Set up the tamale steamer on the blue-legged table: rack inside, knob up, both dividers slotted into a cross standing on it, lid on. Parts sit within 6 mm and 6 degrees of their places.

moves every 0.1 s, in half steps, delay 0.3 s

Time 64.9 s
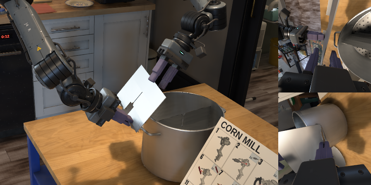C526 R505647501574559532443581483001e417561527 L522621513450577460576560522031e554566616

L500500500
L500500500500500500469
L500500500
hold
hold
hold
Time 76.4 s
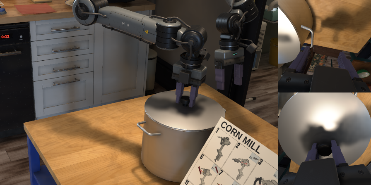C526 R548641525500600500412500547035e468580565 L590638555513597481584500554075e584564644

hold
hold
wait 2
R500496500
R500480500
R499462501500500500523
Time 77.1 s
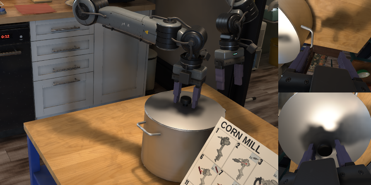C526 R548642525500600500412500548052e468580565 L590638555513597481584500554075e584564644

R494454503
R486454506
R471466513
R452480521
R435488527
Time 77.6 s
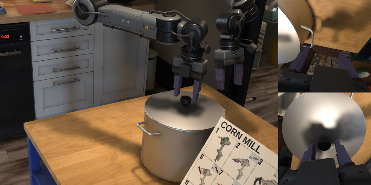C526 R548634525500600500412500547056e467580566 L590638555513597481584500554075e584564644

R426490531e443512548
R426492531e443508550
R433492529e444502543
R445494522e455500532
R462496516e469500523
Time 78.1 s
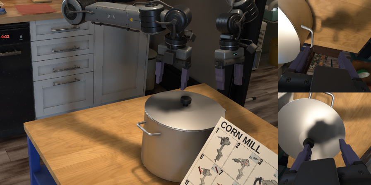C526 R534628531500600500412500547075e456583575 L590638555512597481584500554075e584564644

R482498507e486500512
R496498501e497498503
R500500500
hold
hold
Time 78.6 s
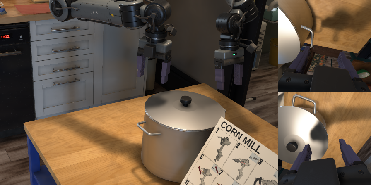C526 R521626536500600500412500547075e445583584 L590638555512597481584500554075e584564644

hold
hold
hold
hold
hold
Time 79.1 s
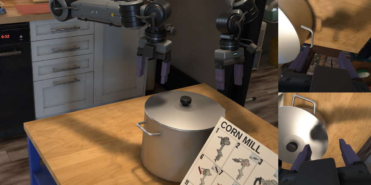C526 R521626536500600500412500548075e445583584 L590638555513597481584500554075e584564644

hold
hold
hold
hold
hold
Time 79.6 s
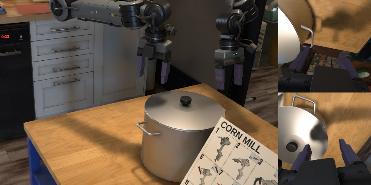C526 R521626536500600500412500548075e445583584 L590638555513597481584500554075e584564644

done
